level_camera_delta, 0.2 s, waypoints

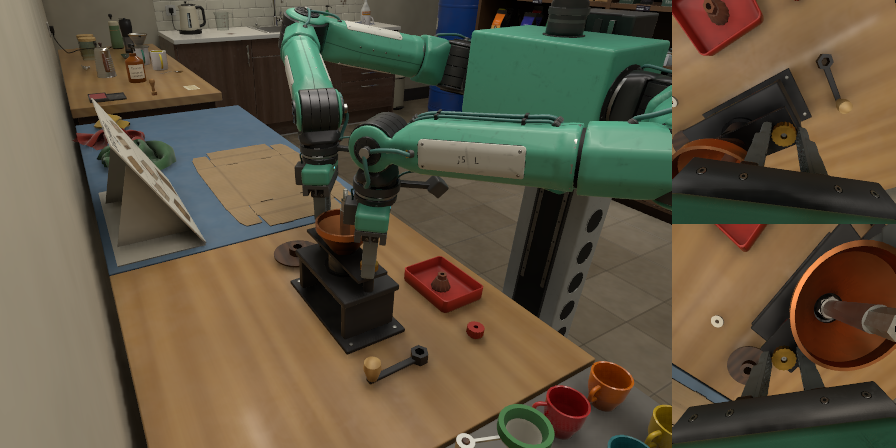R -21 422 775, 4 100 -5, -15 -4 -99, 33. L 56 423 635, -3 100 5, -15 4 -99, 33. Base. Camera 568, 0 48 88, 100 -1 0

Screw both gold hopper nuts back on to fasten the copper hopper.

R499496500497493499500 L501496499503493501500 B500500500
